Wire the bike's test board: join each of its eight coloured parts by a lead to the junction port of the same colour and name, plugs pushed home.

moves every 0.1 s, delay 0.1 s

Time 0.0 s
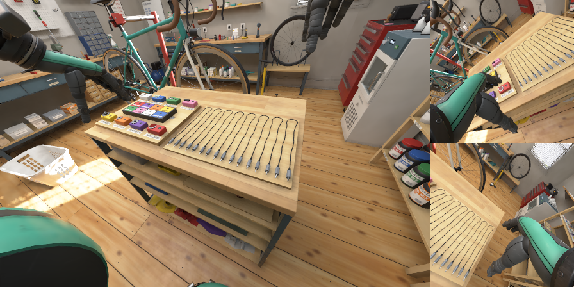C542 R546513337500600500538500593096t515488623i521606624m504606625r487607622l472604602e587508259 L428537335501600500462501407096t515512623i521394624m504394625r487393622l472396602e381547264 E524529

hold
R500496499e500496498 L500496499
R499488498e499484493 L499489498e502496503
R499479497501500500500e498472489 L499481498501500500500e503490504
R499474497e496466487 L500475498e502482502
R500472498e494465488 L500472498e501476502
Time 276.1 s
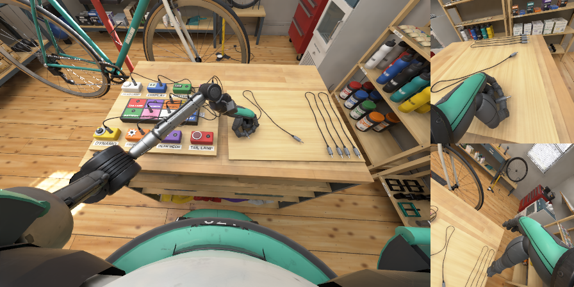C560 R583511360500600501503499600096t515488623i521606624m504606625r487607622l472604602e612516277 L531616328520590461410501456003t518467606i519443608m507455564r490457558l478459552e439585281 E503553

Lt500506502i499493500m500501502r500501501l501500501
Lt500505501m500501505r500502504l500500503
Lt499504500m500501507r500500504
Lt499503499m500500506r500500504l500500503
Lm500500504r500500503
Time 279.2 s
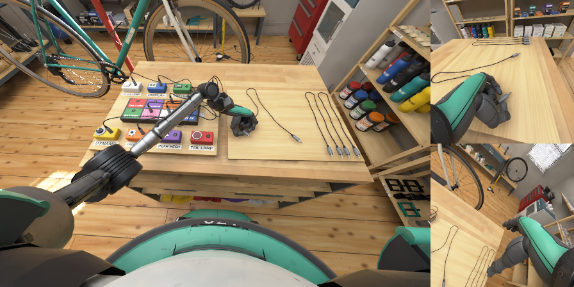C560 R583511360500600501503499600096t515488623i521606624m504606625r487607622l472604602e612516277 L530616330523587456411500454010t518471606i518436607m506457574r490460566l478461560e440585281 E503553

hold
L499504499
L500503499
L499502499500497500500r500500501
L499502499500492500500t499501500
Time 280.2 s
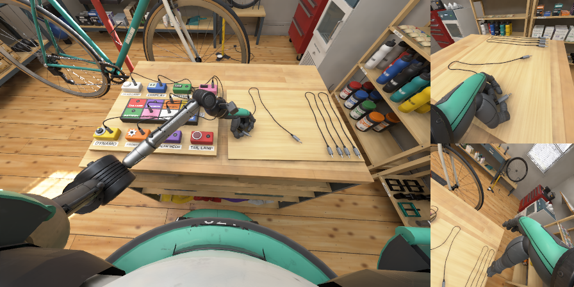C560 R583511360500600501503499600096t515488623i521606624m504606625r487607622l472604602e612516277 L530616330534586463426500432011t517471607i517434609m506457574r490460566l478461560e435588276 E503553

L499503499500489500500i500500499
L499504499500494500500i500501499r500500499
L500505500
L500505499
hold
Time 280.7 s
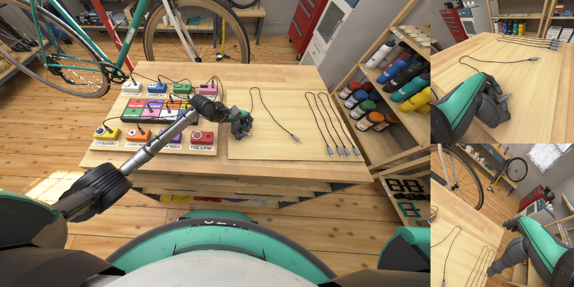C560 R583511360500600501503499600096t515488623i521606624m504606625r487607622l472604602e612516277 L530616330539586468436500423010t518471606i518435607m506457574r490460566l478461560e433591271 E503553

Lt499500500
hold
hold
Lt499495500i500504500
hold
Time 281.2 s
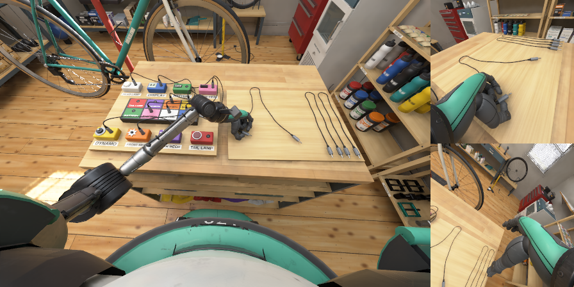C560 R583511360500600501503499600096t515488623i521606624m504606625r487607622l472604602e612516277 L530616330539587468436500423010t518471606i518435607m506457574r490460566l478461560e433591271 E503553

Li500504501
Li500504501
Li500504501
Lt499502500i500501500
Lt500499499i501503499m500500499l501500499
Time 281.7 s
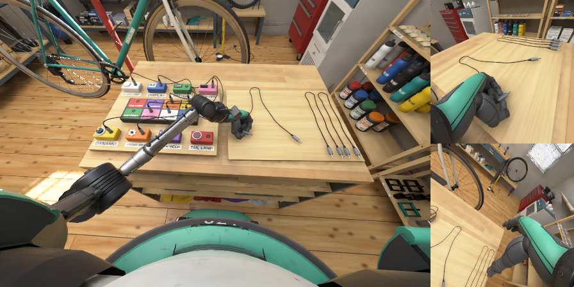C560 R583511360500600501503499600096t515488623i521606624m504606625r487607622l472604602e612516277 L530616330539587468436500423003t518467606i518440608m506457574r490460565l478461560e433591271 E503553

L499505499499500501500t500496498i501505497m500500497r500500497l501500497
Li501506498
Lt500495498m500500497r500500497l501500497
Lm500500497r500500497l501499497
Lt500495499m500500497
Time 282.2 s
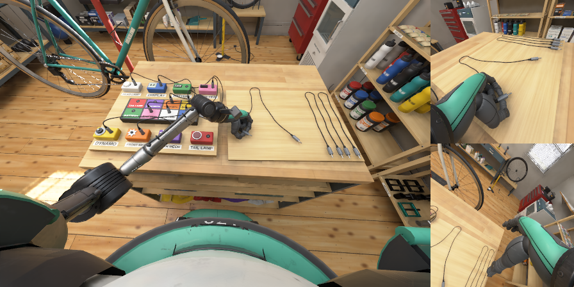C560 R583511360500600501503499600096t515488623i521606624m504606625r487607622l472604602e612516277 L530616330538587468436500423002t518466605i519443607m507456570r490460563l479461557e433591271 E503553

Lm500500497r500500497l500500498
Li501505498m500500497l500500498
Lm500500497r500499497l500500498
Lt500494498i501506498m500500497l500499498
L500504499501500502500t500491496i501508496m500499498r500499497l500499498
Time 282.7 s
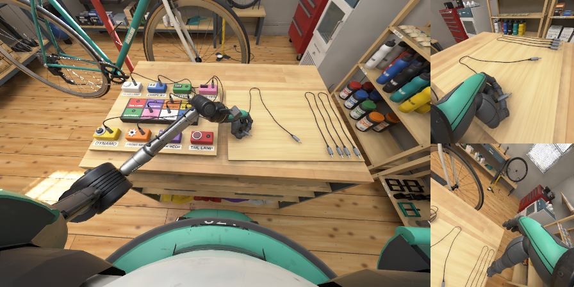C560 R583511360500600501503499600096t515488623i521606624m504606625r487607622l472604602e612516277 L530616330538587468436500423001t518466605i519443607m507456565r490459559l479460553e433591271 E503553

L500504499502500504500m500499498
L500504499503500505500i501509496r500499498l500499499
L499504499504500505500l500499499
L499504499504500506500
L499504499504500506500
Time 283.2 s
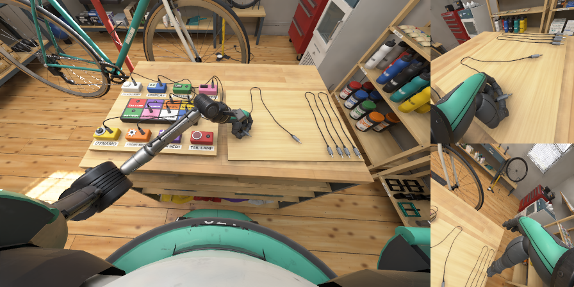C560 R583511360500600501503499600096t515488623i521606624m504606625r487607622l472604602e612516277 L530616330532591474436500423000t517465605i519443607m507455563r490458556l478458551e434591272 E503553

L500504499503500504500
L500504499501500502500
hold
L499504499500500501500
hold
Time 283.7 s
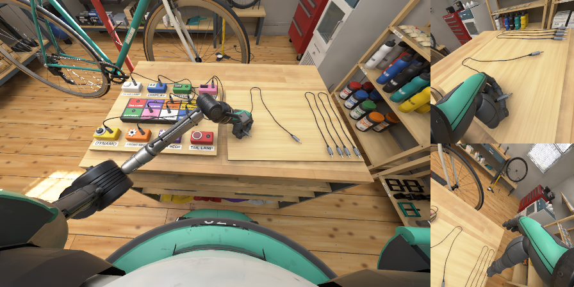C560 R583511360500600501503499600096t515488623i521606624m504606625r487607622l472604602e612516277 L529617330528593477437500423000t517465605i519443607m507455563r490458556l478458551e434590273 E503553

hold
L500502499
L500500499499501501500t501493498i501507497r500499499
L500498499499505500500
L500497498499509500500
L499498497499514500500t501496499i501505498
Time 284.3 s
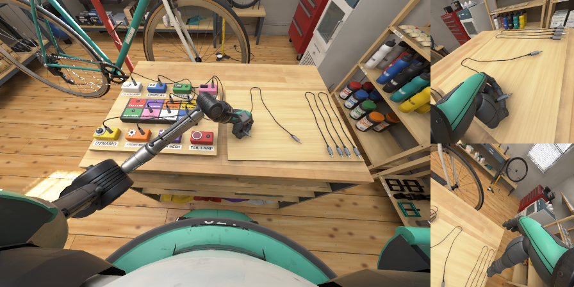C560 R583511360500600501503499600096t515488623i521606624m504606625r487607622l472604602e612516277 L529616330527593476434499425001t517465605i518443607m507455563r490457556l478458551e434590273 E503553

L500499496499518500500t501498499i501503498r499500501
L500499496499519499500m500500501l501500501
L500500496499519499500m500500502r500501502l501501502
L500500496499519499500
L500500496499519500500
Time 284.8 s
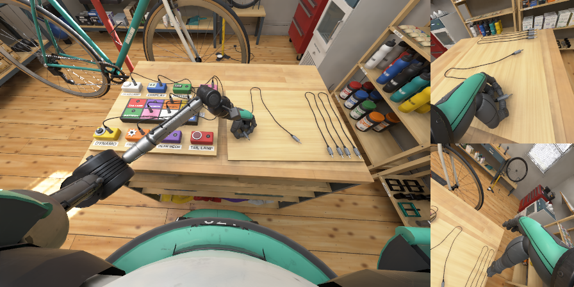C560 R583511360500600501503499600096t515488623i521606624m504606625r487607622l472604602e612516277 L529616328518593467414499449002t517465606i519442608m507455564r490457557l478459552e435586279 E503553

L500499496499519500500
L500499496499518499500
L500501497497515499500
L500503498494511499500
L500504499492506499500
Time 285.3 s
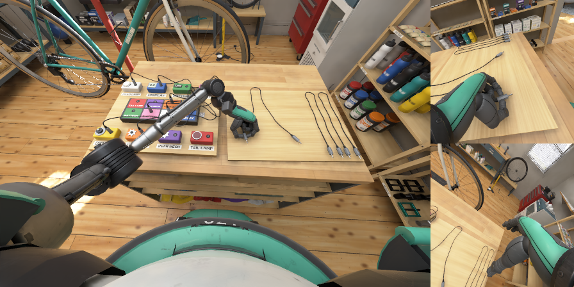C560 R583511360500600501503499600096t515488623i521606624m504606625r487607622l472604602e612516277 L529616325508591460402499480002t517465606i519442608m507455565r490458558l479459553e441582284 E503553

L499504499492502499500
L499504499494500500500i500503499m500500501r500500501l500500501
Lt500497499i500504499
Lt500496499i500505499m500500499r500499499l500499499
Lt501495498i501505498m500500498
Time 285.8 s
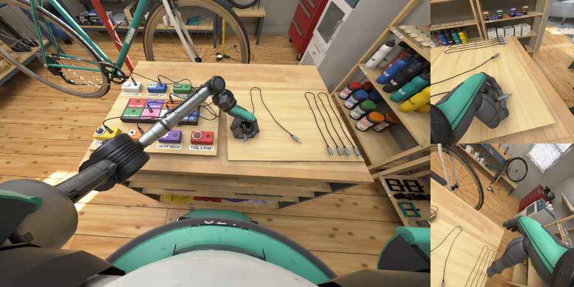C560 R583511360500600501503499600096t515488623i521606624m504606625r487607622l472604602e612516277 L529616325507586450401500486001t517465605i519443607m507455566r490458559l478459553e445580286 E503553

Lt501496499i501504499
Lt500499499i500501499m500500501r500501501l500501501
Lt500501500i500499500
Lt500502500i500498500
Lt500503500i500498500
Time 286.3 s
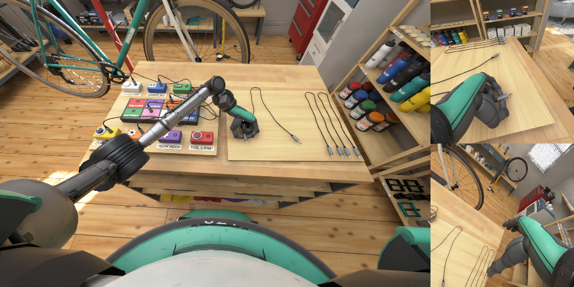C560 R583511360500600501503499600096t515488623i521606624m504606625r487607622l472604602e612516277 L529616325507586450401500486002t518466605i519442606m507455565r490458558l478459553e445580286 E503553

Lt499503501i499497501
Lt499504501i499495501
Lt499505501i499495501
Lt499505501i499495501
Lt499504502i499495502
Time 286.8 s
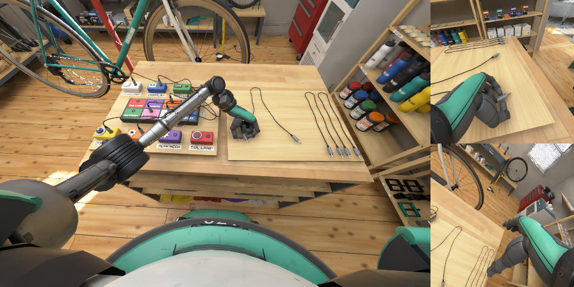C560 R583511360500600501503499600096t515488623i521606624m504606625r487607622l472604602e612516277 L529616325507586450401500486008t518470604i518439606m507455565r490458559l478460553e445580286 E503553

hold
Li499498502m500501509r500501507l501501507
Lt500499501i500502501m500501507r500501506l501501505
L499504500t500496499i500505499m500500502r500500502l501500502
L499505500t500494499i501506499m500500497r500500497l501500498
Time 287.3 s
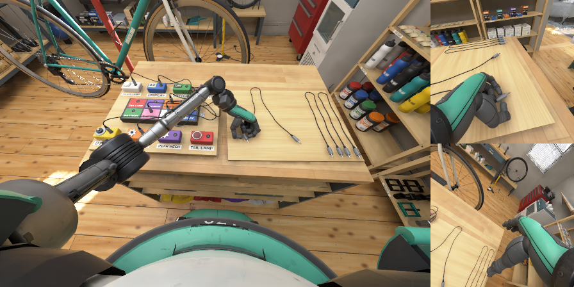C560 R583511360500600501503499600096t515488623i521606624m504606625r487607622l472604602e612516277 L529616325507586450401500486009t518471605i518438607m507457572r490459564l479461558e445580286 E503553

L499505500
L499505500t500498501i500502501m500500497r500500497l500500498
Lt499503502i499498502m500500497r500500497l500500498
Lt499502502m500500499r500499499l500499499
Lm500500503r500500502l500500501
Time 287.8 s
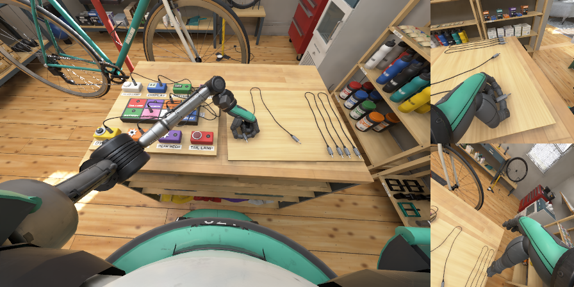C560 R583511360500600501503499600096t515488623i521606624m504606625r487607622l472604602e612516278 L529616325507586450401500486003t518467605i519442606m507456567r490459560l479460555e446580286 E503553

Lm500500504r500500504l500500503
hold
Lm500500503r500500502l500500502
hold
hold
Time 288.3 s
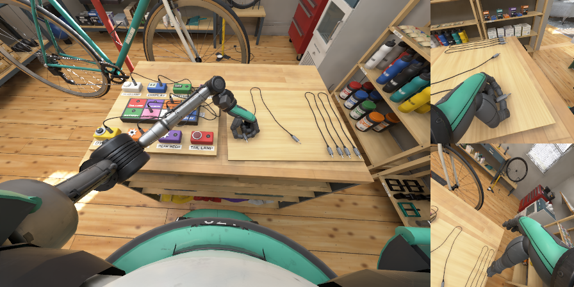C560 R583511360500600501503499600096t515488623i521606624m504606625r487607622l472604602e612516277 L529616325507586450401500486003t518467605i519441606m507457571r491459563l479460557e446580286 E503553

L499504499
L499502499
L499500499500499500500
L499498500500497500500r500500501l500500501
L498497501500492500500i500500501
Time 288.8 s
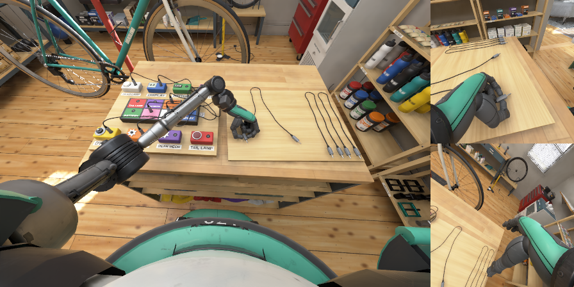C560 R583511360500600500503500600096t515488623i521606624m504606625r487607622l472604602e612516277 L529616324507586450401500485004t518468606i518440607m507457572r491459564l479460558e445580286 E503553

L498498501500487500500i500498500m499500502r499500502l500500501
L499499501500487500500t500502500i500495500
L499499501500489500500i499496500l500501501
L500500501500493500500t500502500
L500502500
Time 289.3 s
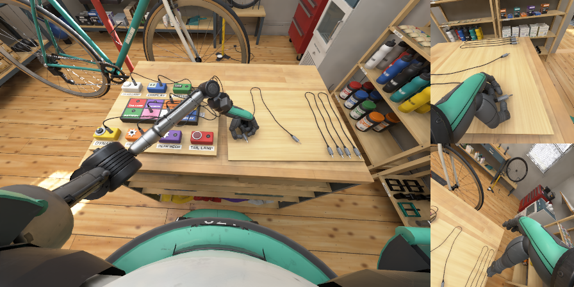C560 R583511360500600501503499600096t515488623i521606624m504606625r487607622l472604602e612516277 L528615325517586452406499466009t518470606i518436607m506457574r490459566l478461559e440584282 E503553

L500503500
L500504500
L500504500
L499505499i500499501
L499506499
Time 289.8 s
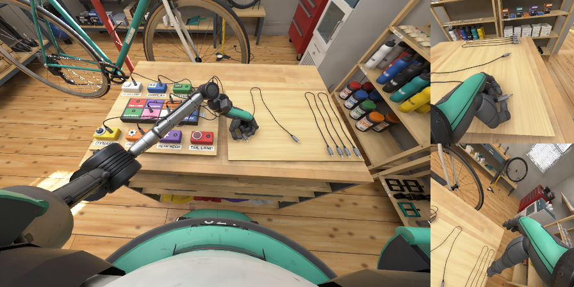C560 R583511360500600501503499600096t515488623i521606624m504606625r487607622l472604602e612516277 L529616326518586453406500465009t518470606i518436607m506457574r490459566l478461560e440584282 E503553

hold
hold
Lt498501501
Li499498502
Lt498501502
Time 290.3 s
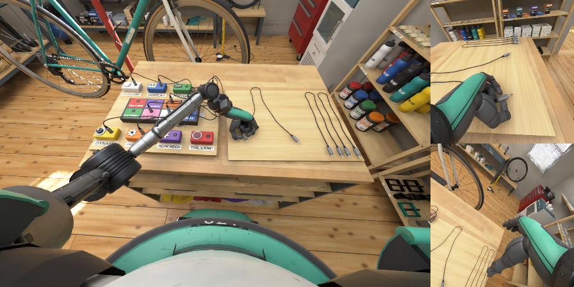C560 R583511360500600501503499600096t515488623i521606624m504606625r487607622l472604602e612516277 L529616326518586453406500465009t518470606i518436607m506457574r490459566l478461560e439584282 E503553

hold
Li499498502
hold
Lt498502502
Lt499496501i500504501
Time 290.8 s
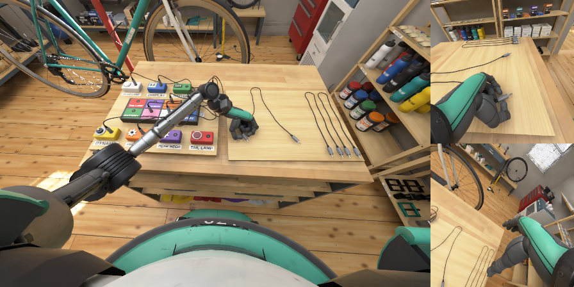C560 R583511360500600501503499600096t515488623i521606624m504606625r487607622l472604602e612516278 L529616326518586453406500465009t518470606i518436607m506457574r490459566l478461560e439584282 E503553

Lt499496500
L499506499i500505500
Lt499497500i500505500
Li500505500
hold
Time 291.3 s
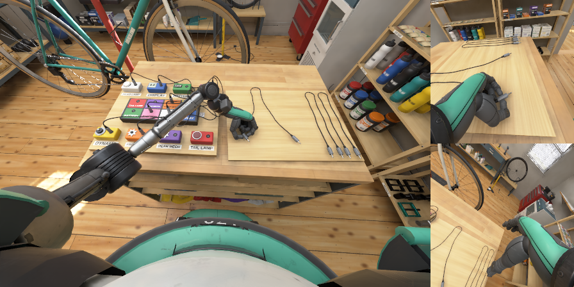C560 R583511360500600501503499600096t515488623i521606624m504606625r487607622l472604602e612516277 L529616326518586453406500465002t518466606i518441607m506457574r490459566l478461560e439584282 E503553

Lt499501499i500501499
Lt499499498i500502498m500500498r500500498l501499498
Lt500497498i501503498m500500497r500500497
Lm500500497l501499497
Li500504500m500500497r500500497
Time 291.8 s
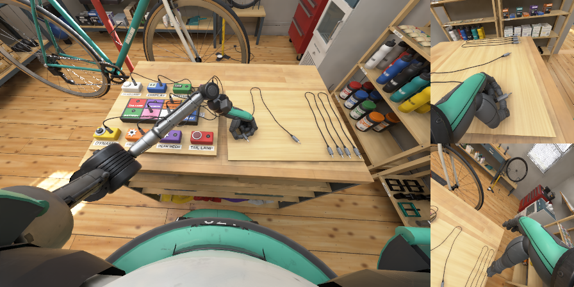C560 R583511360500600501503499600096t515488623i521606624m504606625r487607622l472604602e612516277 L529616326518586453406500465001t519466605i519442606m506457572r490459564l479460558e439584282 E503553

Lt499497500i500504500m500500497r500500497l501500498
Lm500500497l500500498
Lt500496499m500500497r500500497l500500498
hold
L499504499t500492497i501507498m500500497r500499497l500499498
L499502499t500487494i502511495l500499498e497498502
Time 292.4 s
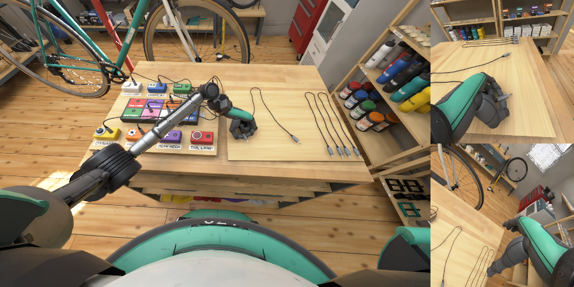C560 R583511360500600501503499600096t515488623i521606624m504606625r487607622l472604602e612516277 L529616326518586453406500465001t519465605i519443606m506457567r490459559l479460554e439584282 E503553

L500496499t501487494i502512494m500499498r500499498l500499498
L500488499m500499498r500499498l500499498
L499477501t502489495i502511494
L496471504502500500500t502493497i498508496m500499498r500499499
L489471512506501501500t502495497i496505497r500499499
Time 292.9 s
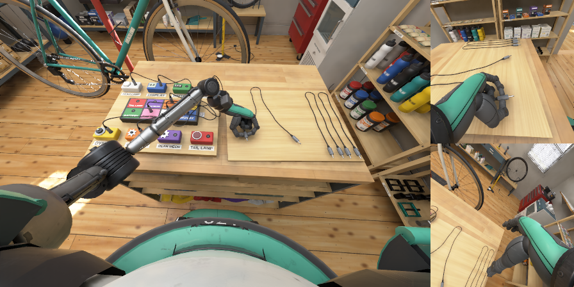C560 R583511360500600500503500600096t515488623i521606624m504606625r487607622l472604602e612516277 L528611325517586453406499465000t517464606i523444607m506456563r490458556l478458551e438582283 E503553

L478476522511503502500t503495497i496505497
L470479530514503502500
L466482534516503502500i501505498
L465483535518504502500
L465483535519504502500
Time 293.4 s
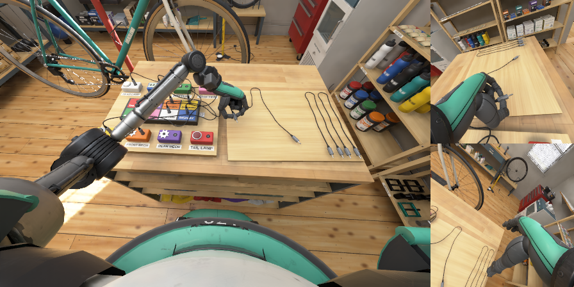C560 R583511360500600501503499600096t515488623i521606624m504606625r487607622l472604602e612516277 L516598338513595471405504469001t518465606i519443608m506455562r490457556l478458551e431576287 E503553

L465483536518504502500
L464484536518504503500
L464484536518504503500
L464484535518504503500
L464484535518504502500
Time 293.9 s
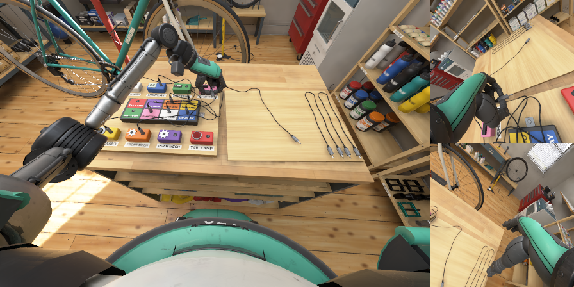C560 R583511360500600501503499600096t515488623i521606624m504606625r487607622l472604602e612516277 L496590359507600505403508478001t519465606i519443608m506455562r490457556l478458551e423569289 E503553

L464484535518503502500
L465487535518503502500
L466492534519504503500
L468504531518504503500
L472519527517503502500
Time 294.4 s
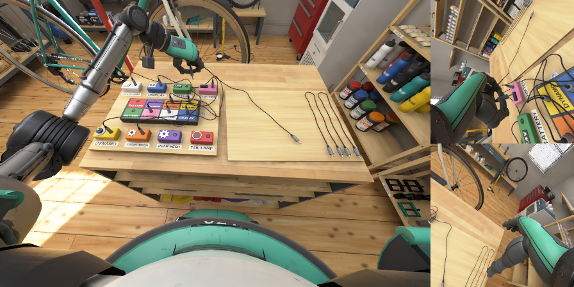C560 R583511360500600501503499600096t515488623i521606624m504606625r487607622l472604602e612516277 L476582379504593538401509488001t519465606i519443608m506455562r490457556l478458551e417565289 E503553

L479529520514503502500t501494498i501506496
L486530512510502501500
L493524506506501501500i501506497
L498516502
L500507500
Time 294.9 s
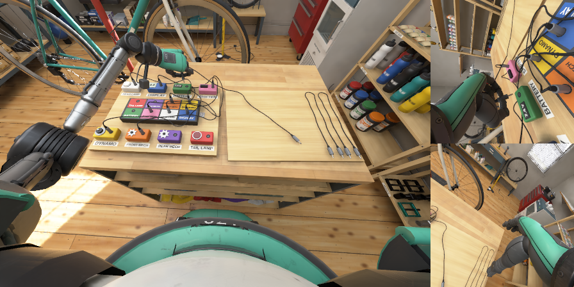C560 R583511360500600500503500600096t515488623i521606624m504606625r487607622l472604602e612516277 L466595389503582557400508494001t519465606i519443607m506455562r490457556l478458551e415569285 E503553

hold
L500500499
hold
hold
hold
L501503502
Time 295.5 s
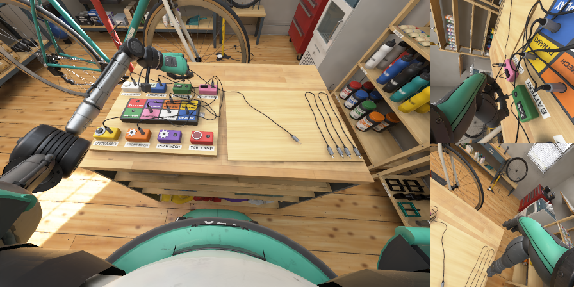C560 R583511360500600501503499600096t515488623i521606624m504606625r487607622l472604602e612516277 L466597389503582557400507494001t519465606i518443608m506455562r490457556l478458551e415570285 E503553

L501507504t501495498i501505497
L502508504
L503506505t501496498
L503506505
L503505504
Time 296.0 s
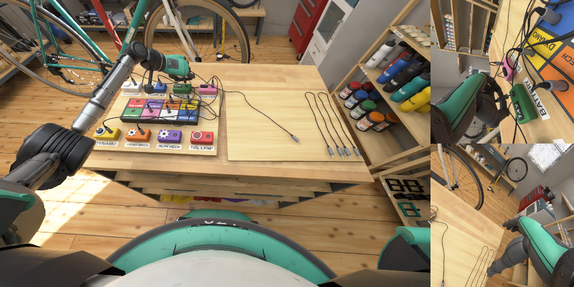C560 R583511360500600500503500600096t515488623i521606624m504606625r487607622l472604602e612516277 L466600391503582557400507494001t519465606i519443608m506455562r490457556l478458551e418570286 E503553

L502504501
L500502499i501504498
L500500496
L501499493
L502499493t501494498i501505497
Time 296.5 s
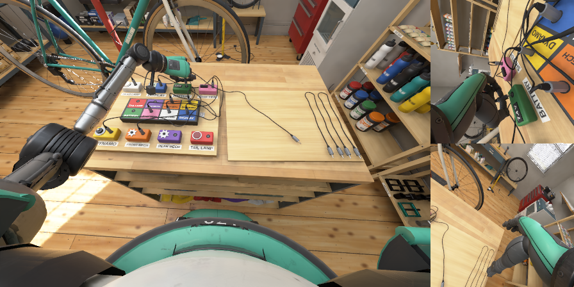C560 R583511360500600501503499600096t515488623i521606624m504606625r487607622l472604602e612516277 L467601391503582557400507494001t519465606i519443607m506455562r490457556l478458551e418571286 E503553

L502500493t500493497i501507497
L502501494t500492496i501508496
L501502495t501491496i502509495
Lt501489495i502510494
Lt502489495i502511494
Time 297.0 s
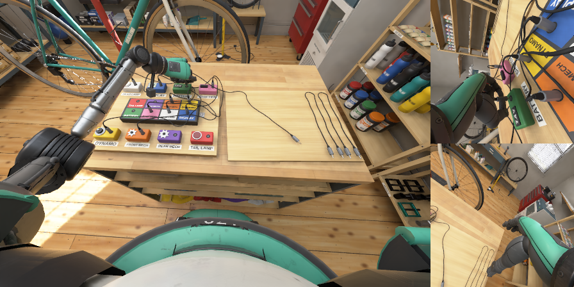C560 R583511360500600500503500600096t515488623i521606624m504606625r487607622l472604602e612516277 L468601388503582557400507494001t517465606i519443608m506455562r490457555l478458551e416572284 E503553

hold
hold
L500501500t503483491i503516490m500500501r500500501
Lt503480488i504518487
L499501499t504480488i504519487
